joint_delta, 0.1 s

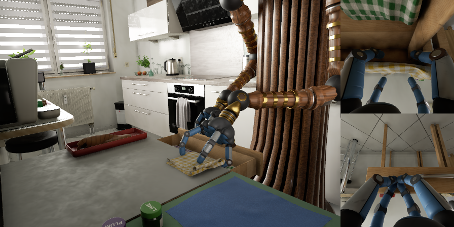R joints -7 -51 1 116 -16 -16 -24, 343 -241 705, 76 0 -64, 46 71 54, 4, tips 0 -12 178, 13 0 178, 0 11 178, -13 0 178. L joints -68 -10 36 101 -25 -52 -3, 661 80 759, 76 0 -65, -45 71 -54, 103, tips 0 62 179, 61 0 179, 0 -61 179, -62 0 179. Torso joints 434. Base. Camera 1173 630 1100, -58 -79 -22, -80 60 -5

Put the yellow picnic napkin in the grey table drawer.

R500500500500500500500496t500501499i497500499m500497498r503500499 L500499498503500498501488t500495500i494500499m500506499r507500500 B500500500
